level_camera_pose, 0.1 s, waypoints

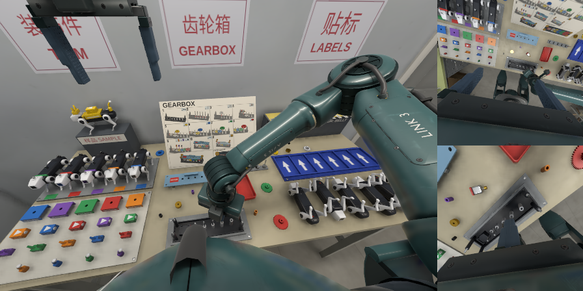R 7 453 185, 1 100 0, 93 0 -38, 0. L -169 75 266, 0 100 0, 99 0 14, 110. Base. Head -8 42. Camera 537, 0 67 74, 100 0 0
R502613296501600500593500462000 L458519317500600500599500514110 B500500500 E500500

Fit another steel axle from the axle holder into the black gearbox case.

R502614296500600500592500461000 E500499
